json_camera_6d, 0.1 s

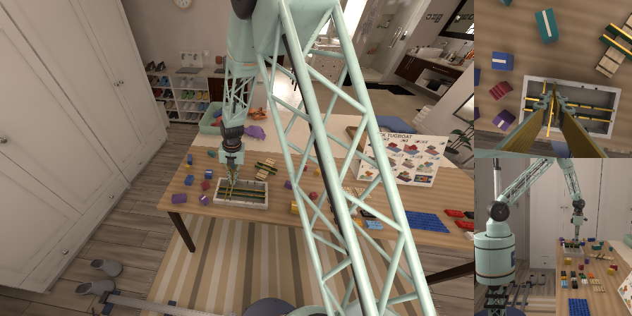R -23 124 908, 0 74 67, 99 8 -9, 4. Base. Camera 783, 0 -74 -67
{"arm": {"position": [-0.023, 0.124, 0.908], "rotation": [0.122, -0.668, 0.734, 0.992, 0.082, -0.091], "gripper": 0.004}, "base": [0.000, 0.000, 0.000]}

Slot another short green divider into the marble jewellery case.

{"arm": {"position": [-0.023, 0.128, 0.911], "rotation": [0.131, -0.668, 0.733, 0.991, 0.088, -0.097], "gripper": 0.000}, "base": [0.000, 0.000, 0.000]}
